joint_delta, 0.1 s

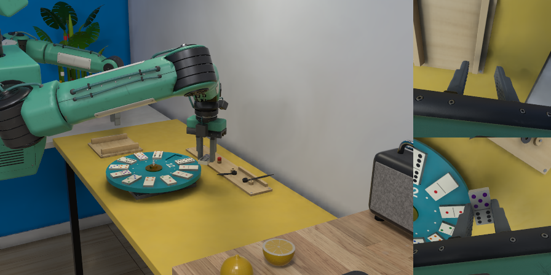R joints 109 28 -120 94 -74 69 21, 614 -132 868, 0 0 -100, 62 -78 0, 29. L joints 98 72 -107 110 89 -81 37, 514 418 844, 0 0 -100, 2 100 0, 42. Torso joints 542. Base. Camera -94 -1458 1461, 44 83 -33, 88 -47 0

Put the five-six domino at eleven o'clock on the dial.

R497438509488510488566487 L500500500500500501500500 B500500500
